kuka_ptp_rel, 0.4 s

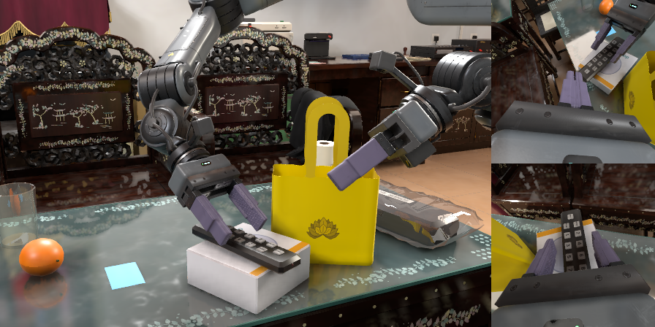R joints 59 50 -88 74 -33 36 -145, 539 -198 94, 11 82 -56, 99 -14 0, 64. L joints 0 -9 -19 110 -24 -60 155, 513 -53 192, 62 -53 -58, -78 -53 -35, 2. Torso joints 314. Base. Camera 1077 217 386, -77 -58 -28, -60 80 0

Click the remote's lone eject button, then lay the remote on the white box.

R: PTP_REL {A1 4.48, A2 7.69, A3 1.16, A4 6.42, A5 -4.60, A6 2.02, A7 1.02}
R: GRIP(93.5)
L: PTP_REL {A1 -0.10, A2 0.01, A3 0.03, A4 0.13, A5 -0.04, A6 -0.06, A7 -0.02}
L: GRIP(70.6)
